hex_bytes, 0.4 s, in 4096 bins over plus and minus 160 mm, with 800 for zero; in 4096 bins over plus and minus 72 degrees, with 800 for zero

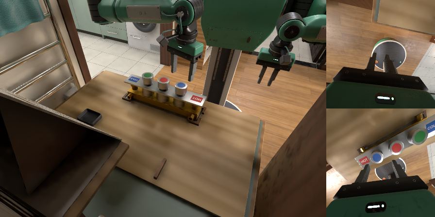R 72 387 576, 0 100 -2, -73 1 68, 67. L 400 442 609, 0 100 0, -90 0 43, 26. Camera 560, 1 70 72, 100 -1 0

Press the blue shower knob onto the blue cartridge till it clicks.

65294E5FC8008008002E87FC8017FE800800800C30
